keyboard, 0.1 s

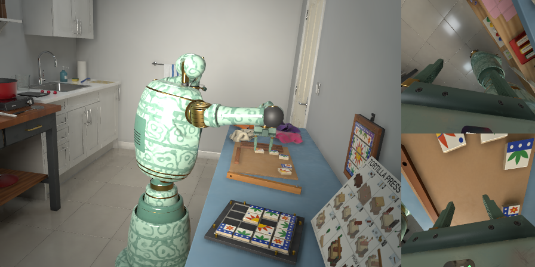R 360 500 1603, 0 100 -1, 99 0 -12, 66. L -22 403 2047, 0 100 0, 44 0 -90, 110. Base. Camera 569, 2 26 96, 100 -7 0

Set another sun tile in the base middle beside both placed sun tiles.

R> d2 f2 w24
